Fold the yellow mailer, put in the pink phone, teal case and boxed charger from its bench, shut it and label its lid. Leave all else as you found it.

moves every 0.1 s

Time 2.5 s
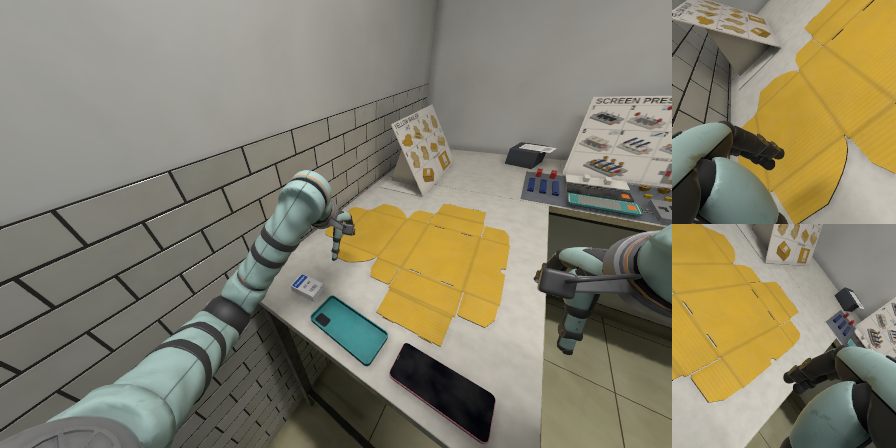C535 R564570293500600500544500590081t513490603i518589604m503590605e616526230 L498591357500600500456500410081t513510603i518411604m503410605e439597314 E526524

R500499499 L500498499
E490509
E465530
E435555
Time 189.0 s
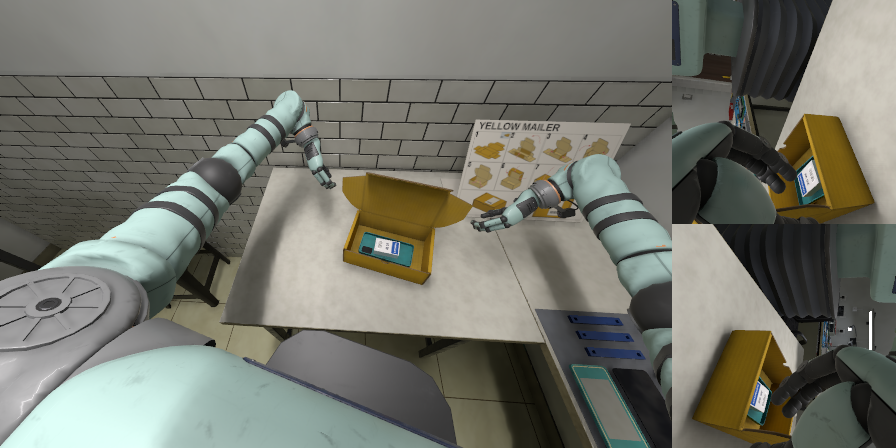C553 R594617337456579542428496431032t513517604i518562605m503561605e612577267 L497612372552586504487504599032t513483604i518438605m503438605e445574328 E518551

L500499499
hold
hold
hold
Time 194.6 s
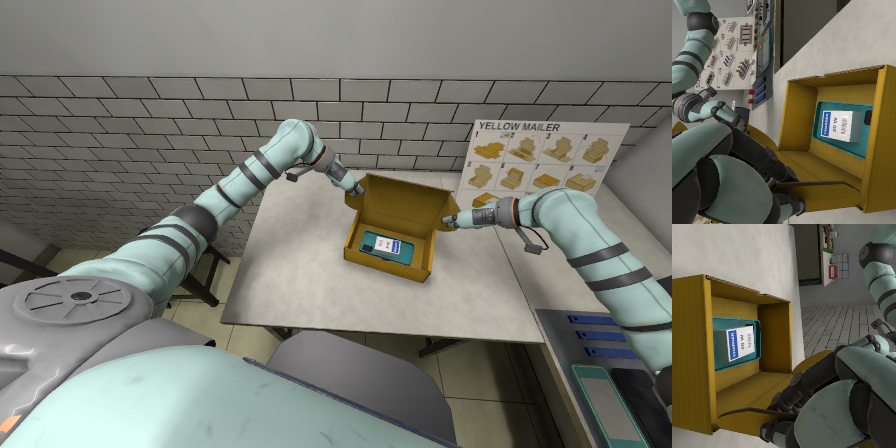C553 R574617336497581559400499497000t513533603i518542604m507546604e618592245 L513612359533587537423502563000t512464604i518456605m504450605e428593316 E518551

R491498497500516500500 L505498493501484501500
R491498497500516499500 L505498493500485501500
R491498498500515499500 L505498493500486501500
R491498498500514499500 L505499494500487500500
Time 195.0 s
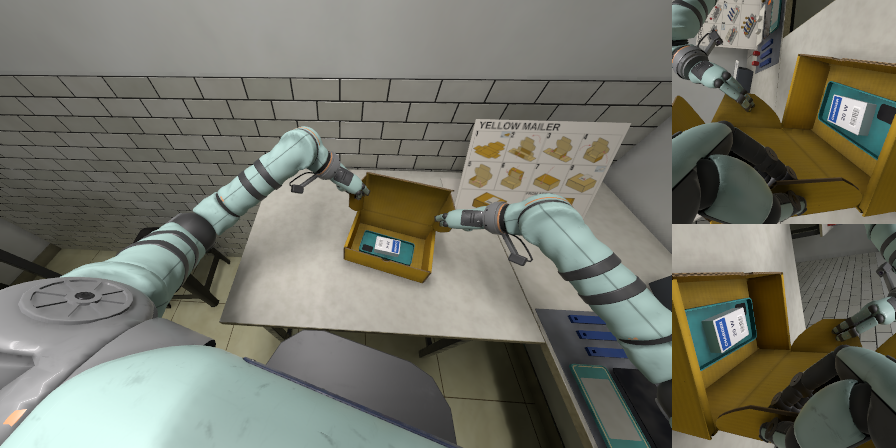C553 R571617336512581558402499521000t513533603i517542604m507545604e618593243 L514612356522587543410501544000t513464604i518456605m504451604e427596313 E518551

R491498499500513499500 L506499494500487500500
R491498500500512500500 L506498494501488501500
R491498500500512500500 L506498495501489501500
R491498501500511499500 L507499496500489501500
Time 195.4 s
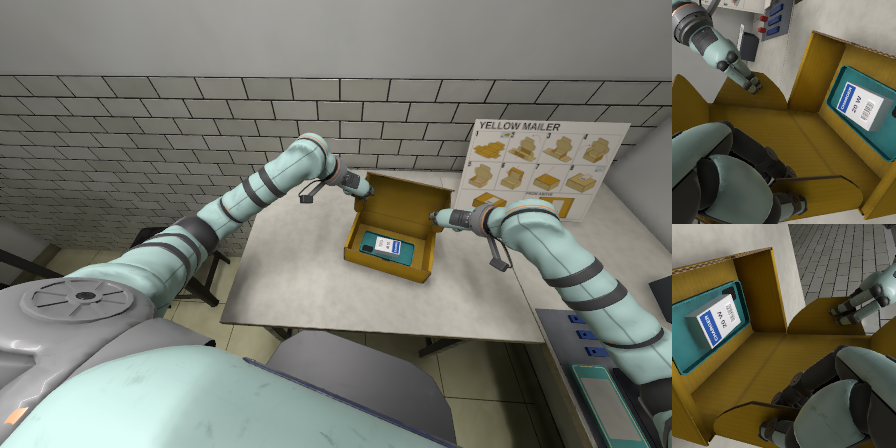C553 R568617336523581555408500539000t514534603i517542604m507544604e616596243 L517612355513587547404500527000t513464604i518456605m504452604e428597312 E518551

R491498501500511499500 L507499496500490501500t507467479i498523487m500508496
R492498501500510499500 L506498496500491500500
R495498501 L504498497500494500500
R498498500500502500500
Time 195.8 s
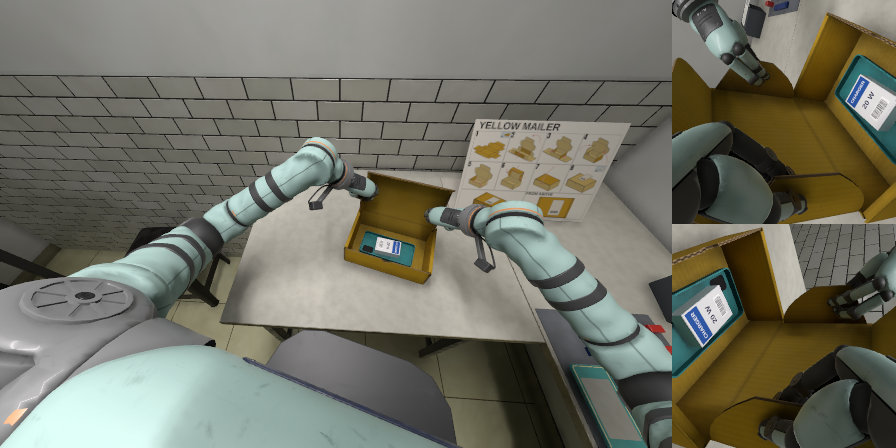C553 R566616337529580552413500549000t515534603i517543605m507544604e613599246 L519612354508587548401500516000t513464604i518455605m504452604e431598312 E518551

R499498499
hold
R499499498501499499500 L499499498502501500500
R498502494506496497500 L497502493507504499500
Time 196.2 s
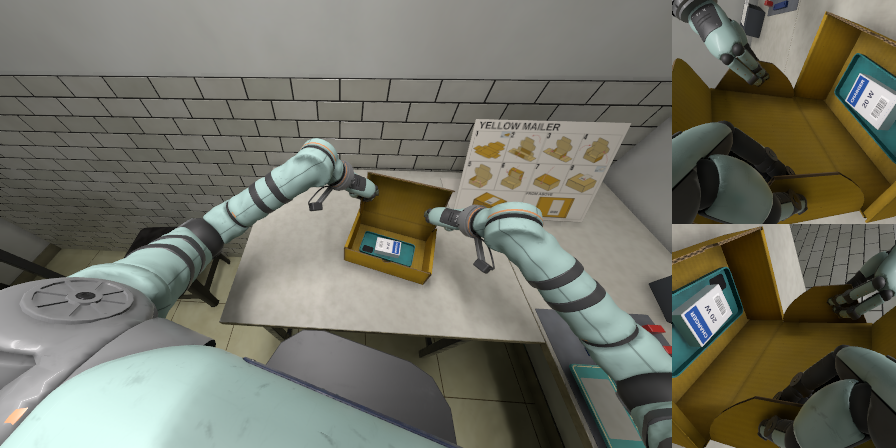C553 R565617336530579553412500548000t515534603i517543605m507544604e612599245 L519612354509586550401500517000t513464604i518455605m504452604e431599312 E518551

R497505490511493495500 L495505488512507497500e490517482
R496506488514493495500 L494506486514507496500i498524486m500507497
R497507488515494495500 L494507486515506495500
R498508489515496494500 L495509487516505495500
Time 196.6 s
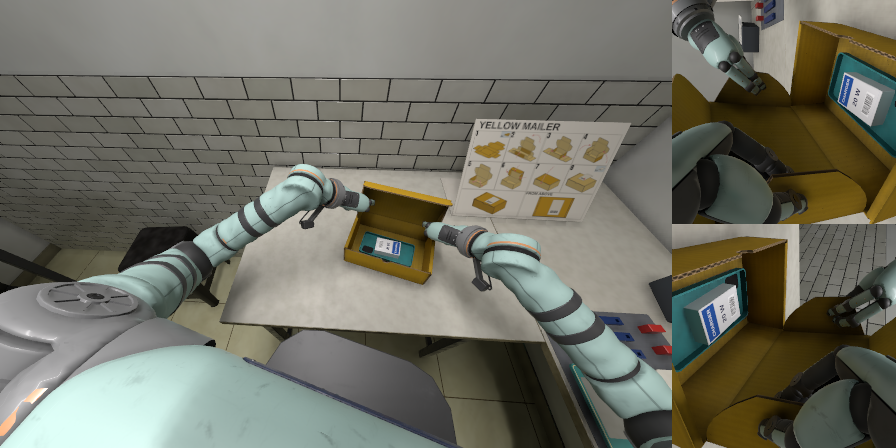C553 R564619332529564571408498540000t515534603i517543605m507543604e612604235 L517615349519573566403502526000t514464604i518455605m503453604e425606303 E518551

R497509490515497494500 L495510488516503495500
R497510490516498494500 L495511488516501495500
R498512490517500494500 L495513488517501495500
R498512491516500494500 L495514489517500495500
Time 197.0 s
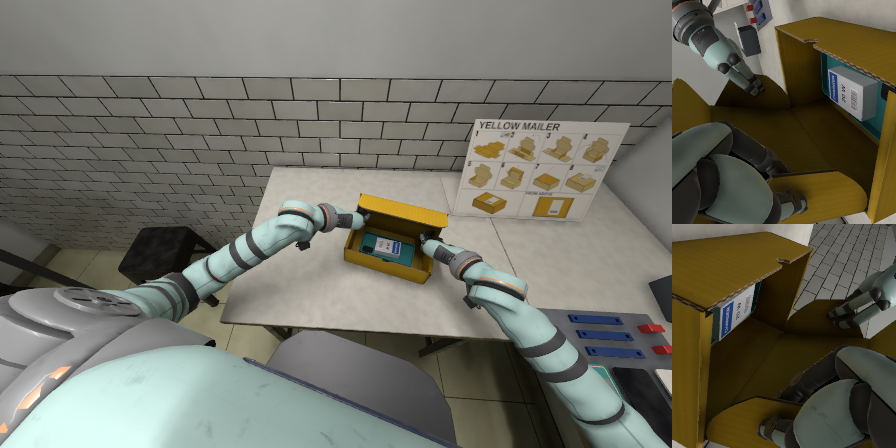C553 R564623329533542585407497537000t515534603i517543605m507544604e607612223 L515619345526552581404503529000t514464604i518455605m503453604e419614289 E518551

R499512492516500494500 L495514490516500495500
R499513493517500494500 L496514491516500495500
R499512494515500495500 L496514492516500495500t506468480i498525485m501506497
R500508496509501497500 L497509495510500497500
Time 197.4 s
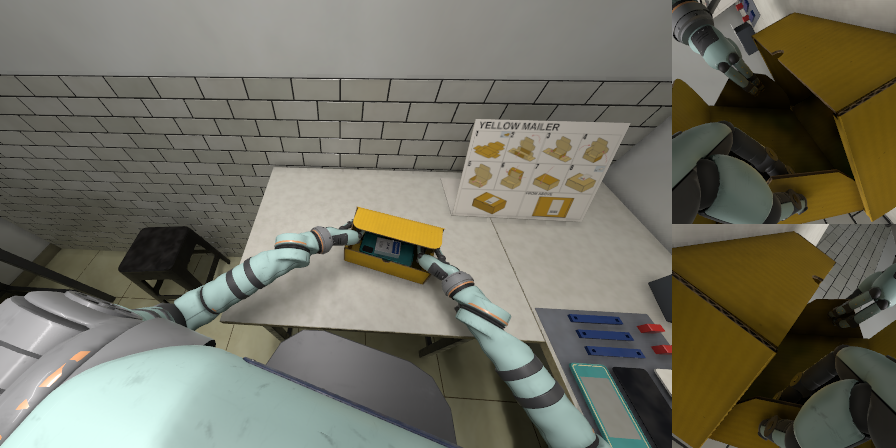C553 R564628327535519592407497536000t514534603i517543605m507544604e598618212 L513624342529531591405504530000t513463604i518455605m504452604e416619275 E518551

Rt504530482m498490493
hold
R500499500500500500500m499492495
Rm502498499
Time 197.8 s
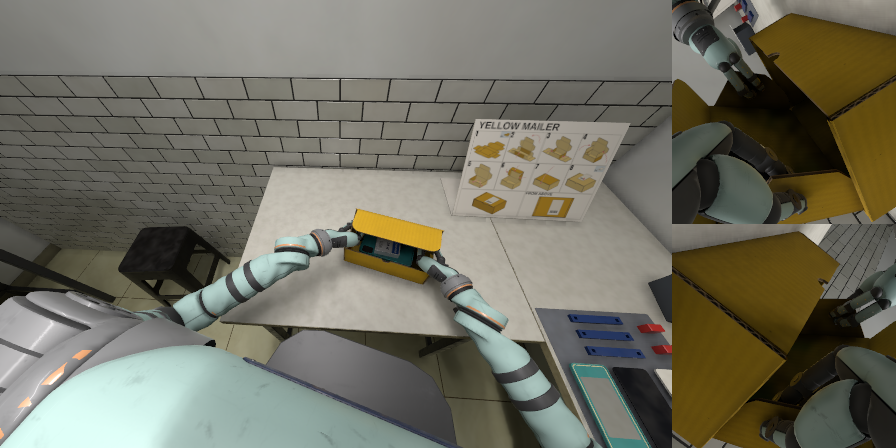C553 R564628327535518592407497537000t513534603i517543605m502544603e596619210 L513624341530530591405504530000t513463604i518455605m504452604e416619273 E518551

Lt505475487i498520490m500505498
Ri498479488m501495498 L499500499t502491496i499507497m500502499
Rm501493497 Lt500501500i500499500m500499500
L499500499t500501500i500499500m500499500
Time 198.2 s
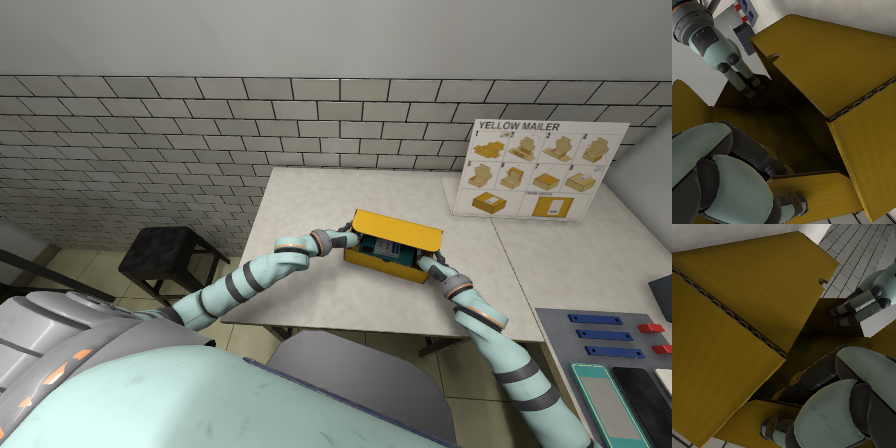C553 R564628327535518592407496537000t514535603i518544605m503545604e596619211 L513624341529530591405504530001t513465604i518453606m504451605e416619273 E518551

L499499498t500501500i500499500m500498500
L499499498t500502500i500498500m500498500
L499499496t500507500i500495500m500494500
L495500486t500514500i500489499m500489500
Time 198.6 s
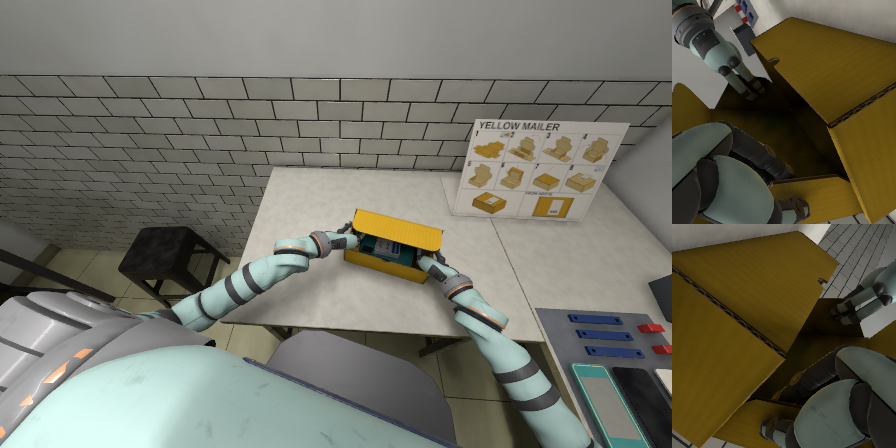C553 R564628327535518592407496537000t514535603i518544605m503545604e596619210 L513625340529530591405504530009t513470604i518449606m504447605e416619272 E518551

L491502476t500518500i500485499m500484500
L490502472501500500500t500519501i500483500m500483501
L488501474499500501500t500517500i500484500m500484500e491499472
L480496489487500505500m500491500
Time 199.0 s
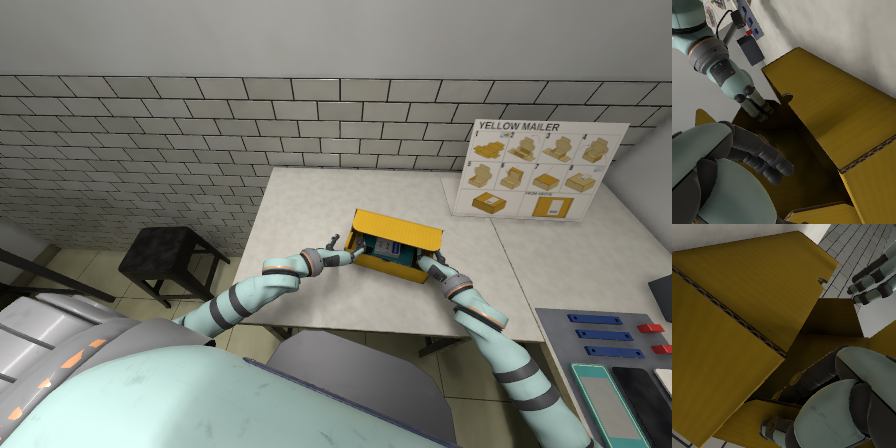C553 R564628327535517592407496537000t514535603i518544605m503545604e596619211 L507626329529534590404503529050t513491605i518430605m504427605e412620261 E518551

Rt504529483 L472490505476500508500i500495500m500497500
L470488513471500510500
L472485515470498510500m500501500
L482477515472493505500
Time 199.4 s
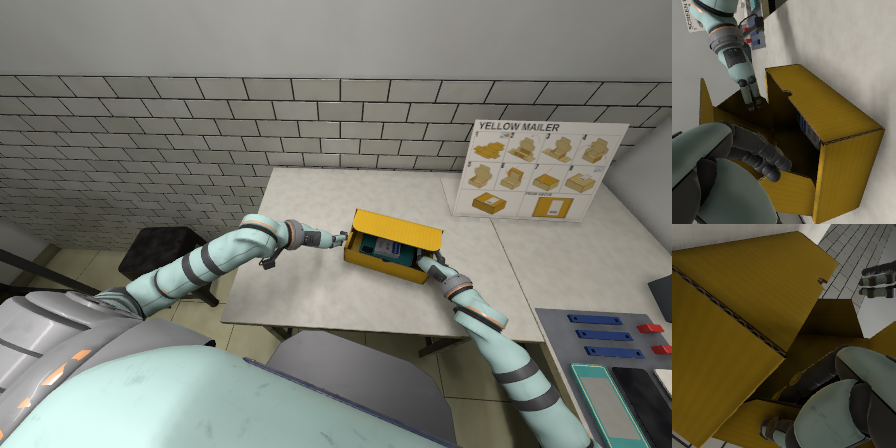C553 R564629327535517592407496537000t514535603i518544605m503545604e596619210 L495622333520571568403503526056t513495604i518427605m504426605e401607279 E518551

L493469514474486501500
L502464514476481498500
L507461515478478496500
L509461515479478495500
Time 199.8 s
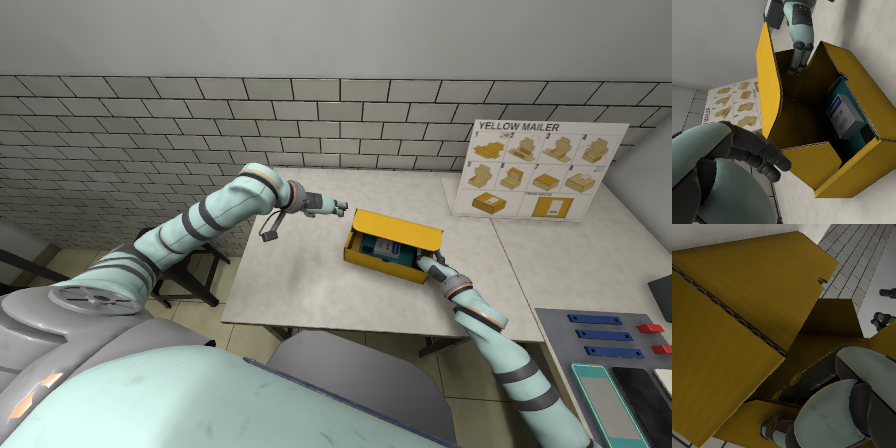C553 R564629327535517592407496537000t514535603i518544605m503545604e596619211 L496607339507590542401511495056t513495604i518427605m504426605e405598298 E518551

L510462514479477495500
L516468509481478494500
L524476502483479493500
L535487493487480492500e535499521
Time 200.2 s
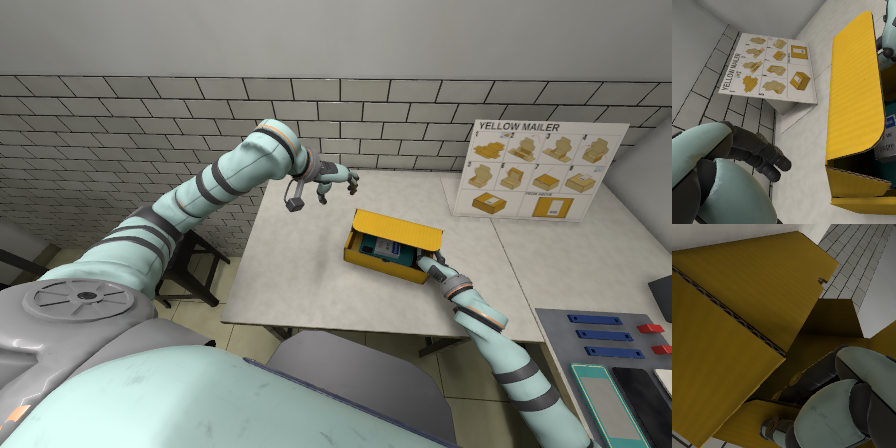C553 R564629327536518592407496537000t514535603i518544605m503545604e596619210 L505596341506598518409513460056t513495604i518427605m504426605e415589313 E518551

L545497486490481492500e543510515
L549502482492482491500e547513510
L550502481492482490500e549514505
Rt503528483 L550503481492482490500e552514500
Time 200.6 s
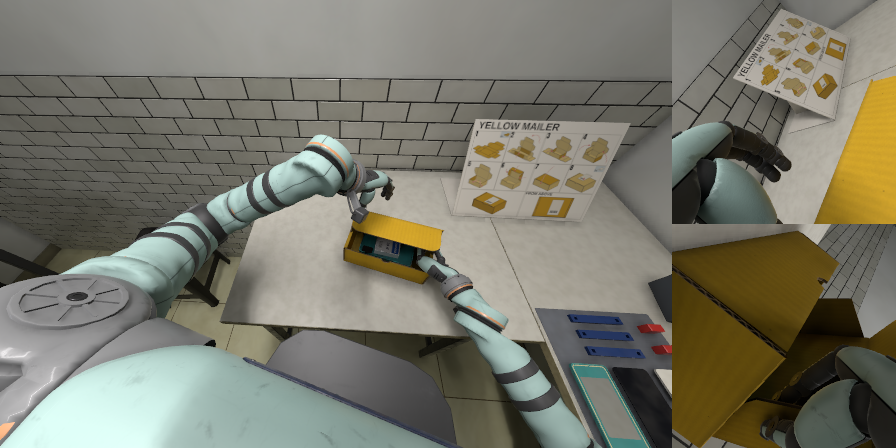C553 R563628326535518592407496537000t514535603i518544605m503545604e596619210 L526597333515599507426516434056t513495604i518427605m504426605e435593318 E518551

L549503481492482491500e553513496
L548503481492482491500
L546505481492483491500
L532511487492488494500
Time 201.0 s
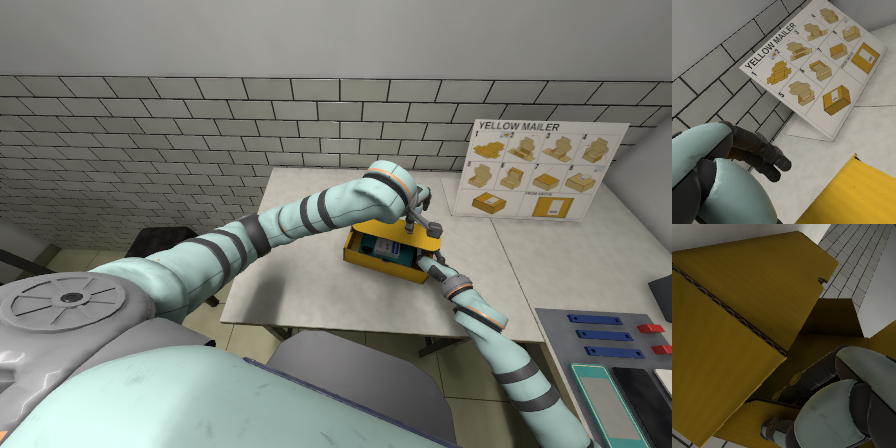C553 R563629327535518592407496537000t513535603i518544605m503545604e596619210 L547599325526597500448515416056t513495604i518427605m504426605e458598315 E518551

L516517494492494498500
L504521499492498501500
R498499500 L499521500493500502500
L498513500496500501500
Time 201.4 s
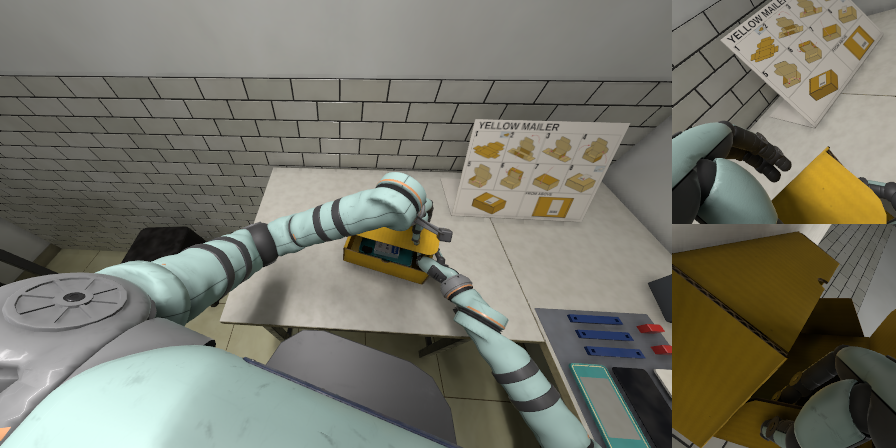C553 R563629326535518592407496537000t513535603i518544605m503545604e596619210 L550608324524597491450504413056t513495604i518427605m504426605e461601311 E518551

hold
L499500500
L499499500500500500500
Lt499500500
Rt502522489i498483491m501495497
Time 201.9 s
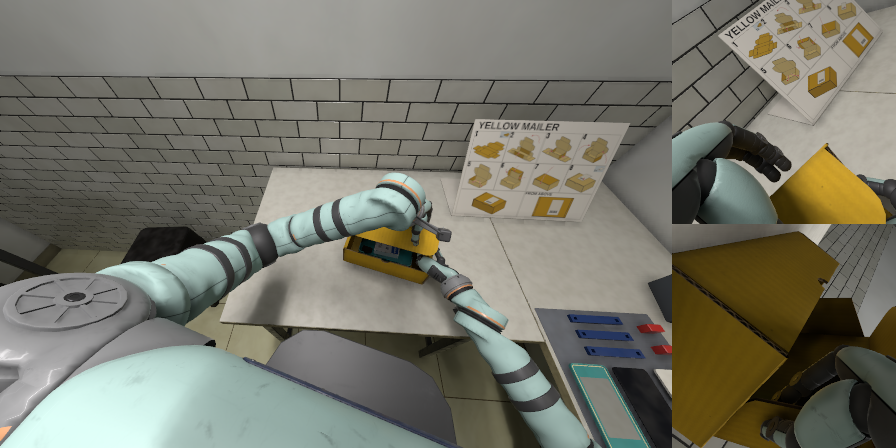C553 R563629326535518592407496537000t513535603i518544605m503545604e596619210 L550609324524596490450504413056t513495604i518427605m504426605e461602311 E518551

Rt500508497i499494497m500498499
R499499499t500499500i500501500m500501500
R498499498t500499500i500501500
R498498498t500499499i500502500m500502500 Lt498500501
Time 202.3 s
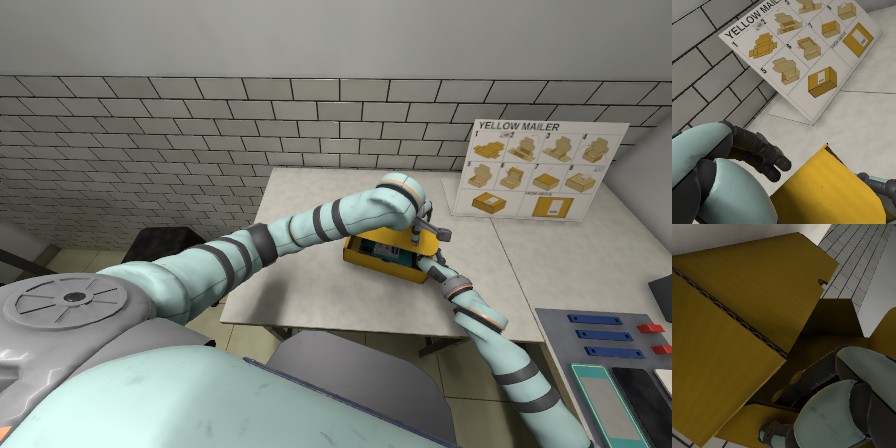C553 R563629326536518592407496537002t513531604i518545605m503546604e595619210 L550609324524596490450504413056t513495604i518427605m504426605e461602311 E518551

R498498498t500499499i500503500m500503500
R498498495t500496499i500507500m500506500
R494499483t500491501i500510501m500508501
R490500471m500507501
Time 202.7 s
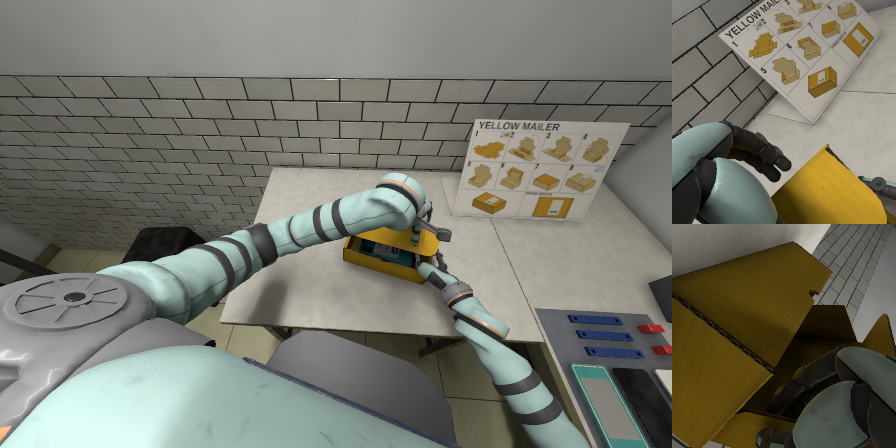C553 R562629321536518592407496537015t513526603i518553605m503553605e595620206 L550609324524596490450503413056t513495605i518427605m504426605e461602311 E518551

R489499466i500505500 Lt499500499
R492498466498500500500t500498501
R506494476489501504500m500501500 Lt499500499
R522489487479502508500
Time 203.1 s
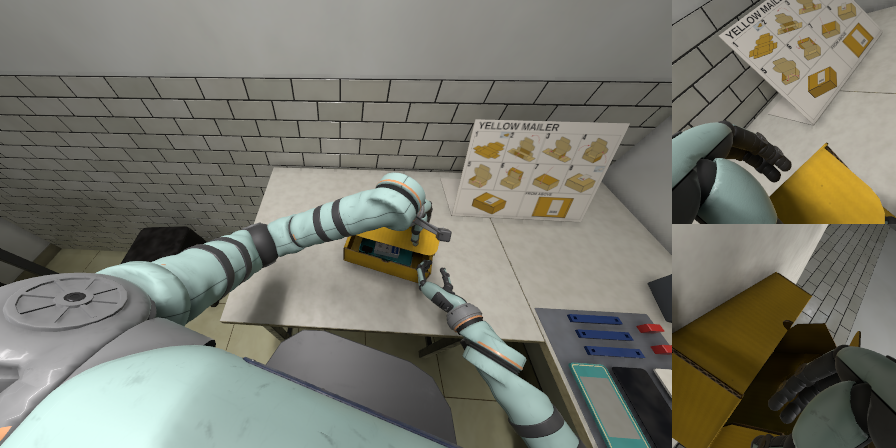C553 R563628309535530589408497538022t513522605i518556605m503556605e596617195 L550608324524596490450504413056t513495604i518427605m504426605e461602312 E518551

R529486492474502509500 L500500500
R529487493473501509500
R527489502474499506500e550455533
R524492514476496503500
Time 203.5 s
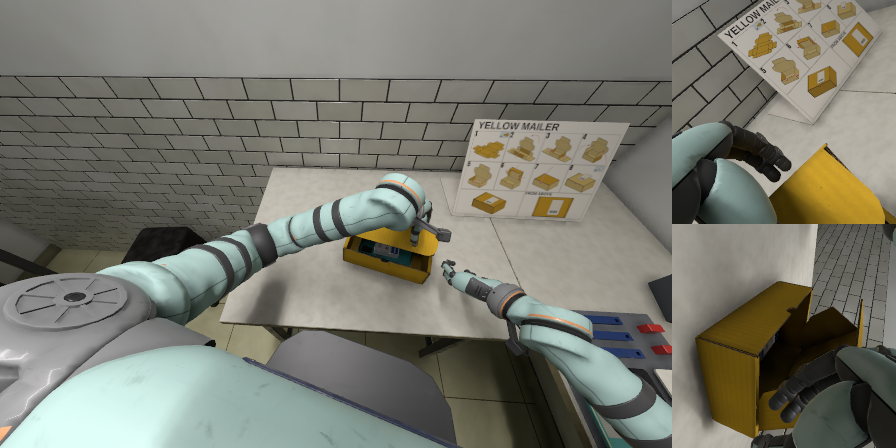C553 R574625308530565570408502538022t513522605i518556605m503556605e618600205 L550609324524597490450504413057t511496604i518427605m504426605e461602311 E518551

R520495530479491499500 Lt500498500
R517498542481488495500e520460565 Lt501498500
R516499545483487495500e505472563
R514499544484487496500e495480560 Lt501498501
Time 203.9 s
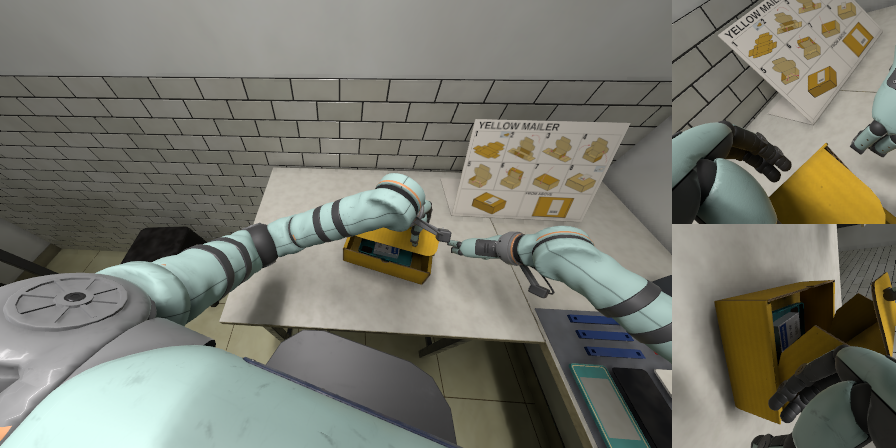C553 R583626325524581554403516519022t513522605i518556605m503556605e628583231 L550609324524597490450504413057t512496604i518427605m504426605e461602311 E518551

R513499546484489497500e486486561
R511499547484492499500
R499501542486503505500
R484504536489516510500 Lt501498500
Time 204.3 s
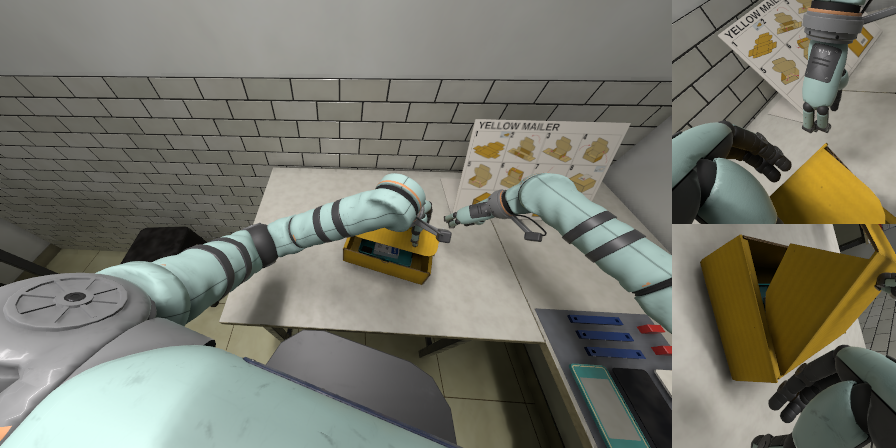C553 R585627344519592535402515512022t513522605i518556605m503556605e620578256 L550609324524597490450503413057t512496605i518427605m504426605e461602310 E518551

R471506530491522512500
R461507525492523512500 Lt501497500
R457507523492523512500
R459508521492521511500
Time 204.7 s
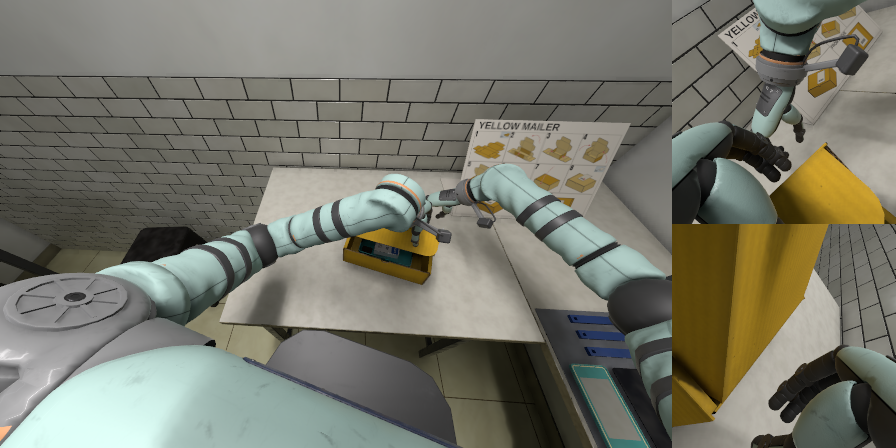C553 R569631355510598517409502542022t513522605i518556605m503556605e608580269 L550609324524597490450504413056t513494605i518427605m504426605e461602311 E518551

R474505513495514507500
hold
hold
hold
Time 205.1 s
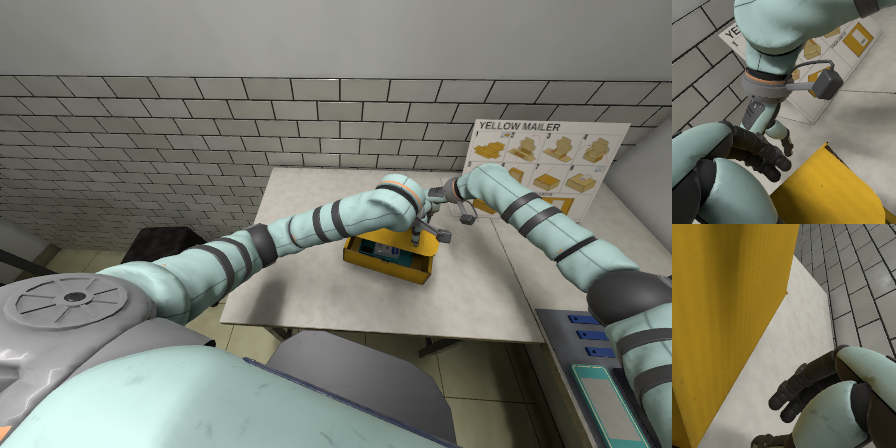C553 R565632357508599513413500549022t513522605i518556605m503556605e603581272 L550609324524596490450504413056t513494605i518427605m504426605e461602310 E518551

R497503493 L499499499503500498500t499499499
R494508487 L498500500505500497500
R493510485 L498501500506501497500
R494509486 L499503502506501497500
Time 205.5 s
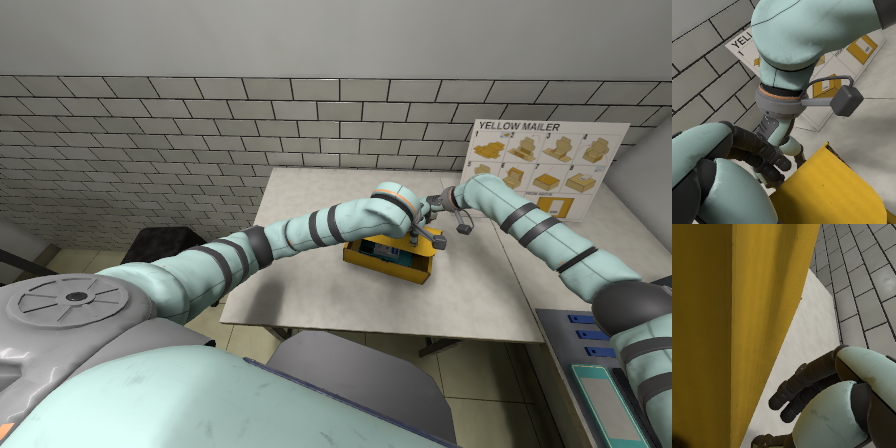C553 R563636352508599514413500550022t513522605i518556605m503556605e605583270 L550609324528596497450512414056t514495604i518427605m504426605e459603310 E518551

R496505491 L501509506506500496500
L502515510505500496500
L504517513498500501500t498497501
L504517513492500505500
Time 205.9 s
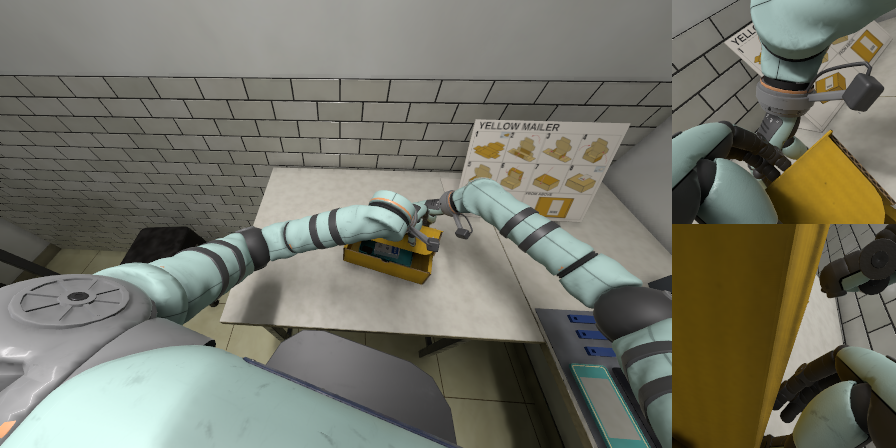C553 R562637351508599513413500550022t512522605i518556605m503556605e606584268 L551616329529596497450512414057t514496604i518427605m504426605e457604310 E518551

L502515507496500503500
L499514499503500498500
R499499499 L497514493509500494500
Rt501500500 L495514490514499492500t498495500
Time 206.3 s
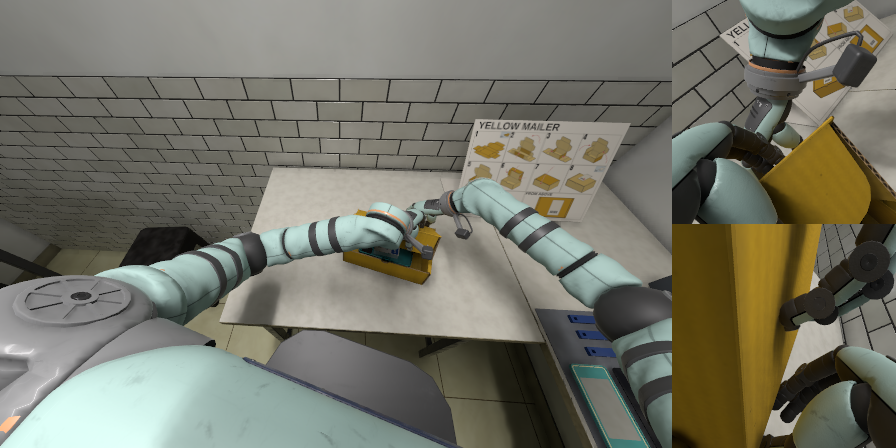C553 R562637351507599513413500549022t512522605i518556605m503556605e606584268 L551622328532595504451520415058t513497605i518426605m504426605e454606308 E518551

L495516490517499490500t499496500i500503500m500501500e480514487
L496517491517500490500t500493500i500506500m500503500
Rt502499499 L496518493517501490500m500504500
L496517494515500491500
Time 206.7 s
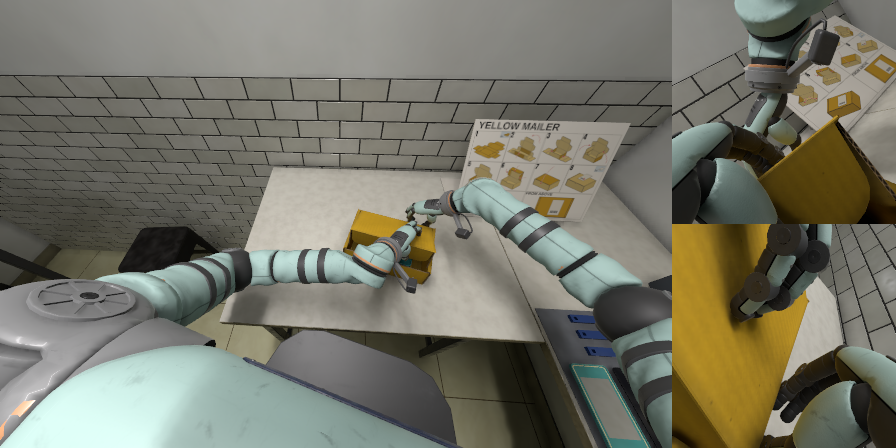C553 R562637351507599513413500549022t512522604i518556605m503556605e606584268 L550629326546585527456548424056t513495604i518428605m504426605e446612302 E518551

Rt502499500 L497510495509500495500
L499504497t500495500i499503500m499502500
Lt501497500
L499500499500500500500t501498500i499502500m499502500
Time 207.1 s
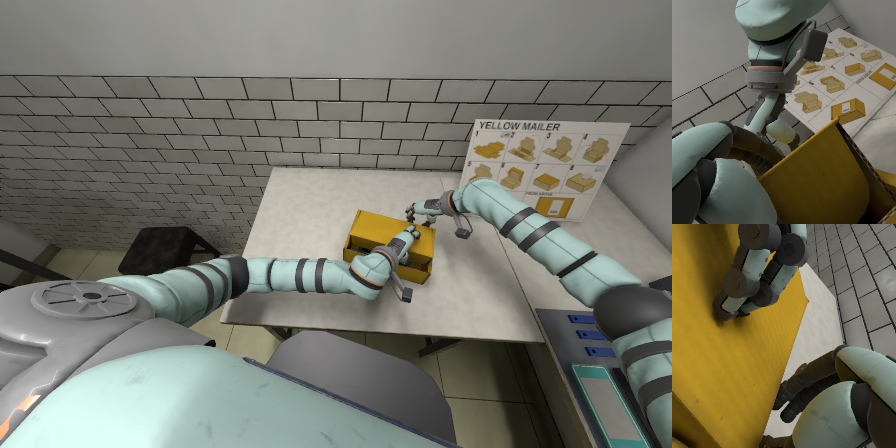C553 R562637351507599513413500549022t513522604i518556605m503556605e606584268 L550630325548582531457553427056t513495604i518427605m504426605e444614299 E518551

Lt501499500i500502500m500502500
L499500500t501499500i500501500
hold
Lm500501500
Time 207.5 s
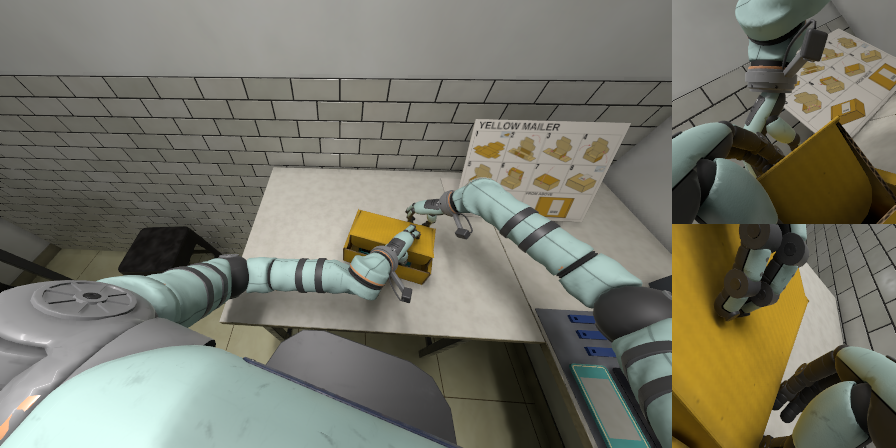C553 R562637351507599513413500549022t513522604i518556605m503556605e606584268 L550630325548582531457553427059t514497604i518426605m504425605e444613299 E518551

Lt500498500
Rt502500501
L498498499495499502500t500499500i500501500m500501500
L497496498489499505500t500499500i500499500m500501500
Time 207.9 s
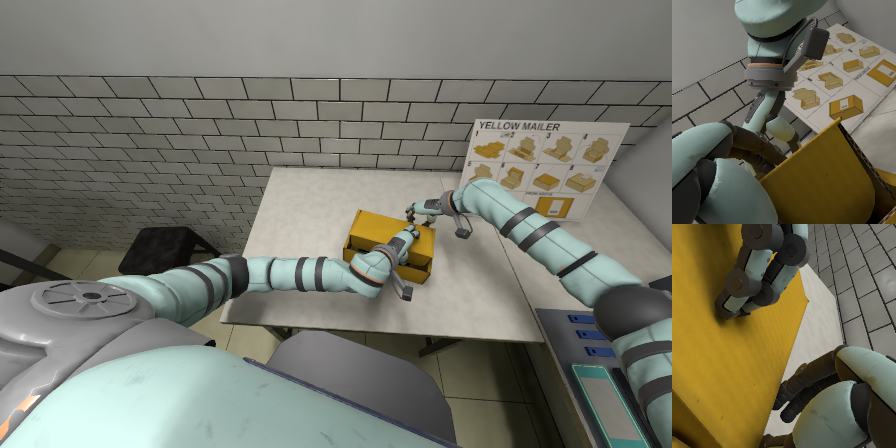C553 R562637351507599513413500549022t513522605i518556605m503556605e606584268 L549630325546585527457548424061t514498604i518425605m504424605e444613299 E518551

L497496495486500508500t500501500m500499500e506495507
L496496493486500509500i500499500e508495507
L496497492485500508500i500501500e509497504
L497499492485500508500t498497500m499501500e511498503
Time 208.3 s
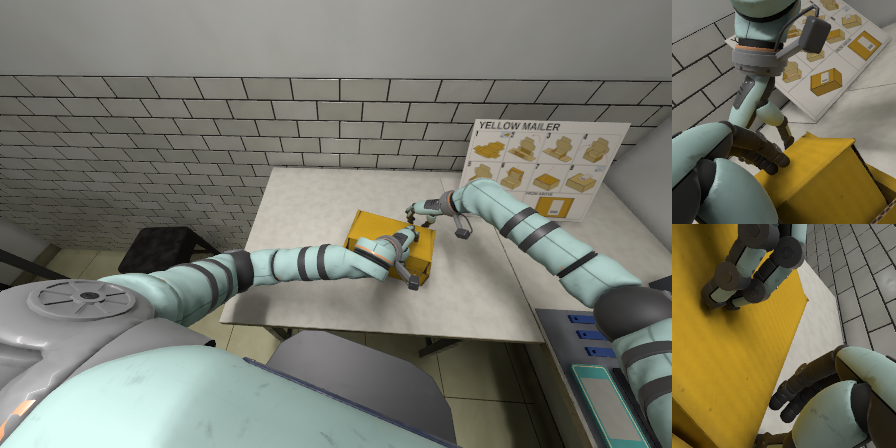C553 R562637351507599513413500549022t514522605i518556605m503556605e606584268 L548629322535593508452525416066t514499604i518423605m504419605e447612301 E518551

Rt499500499 L498500493486500508500t499492501i499505501m499503501
L498501495486500508500t499498501i499501501m499506501
L499504496486500508500m499509500
Rt499500500 L499509497486500508500t500502500i500499500m499511500
